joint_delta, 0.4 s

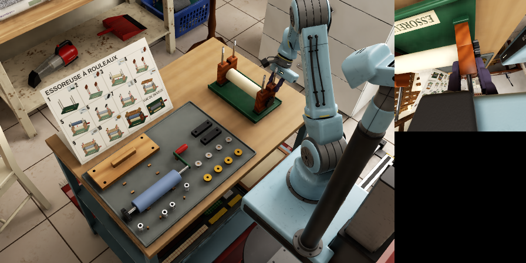R joints 24 34 -21 116 19 72 0, 410 -193 113, 2 50 -86, -100 3 -1, 25. Torso joints 498. Base. Camera -168 756 1168, 45 -43 -78, -69 -72 0

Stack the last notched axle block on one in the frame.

R500501500500501499499510
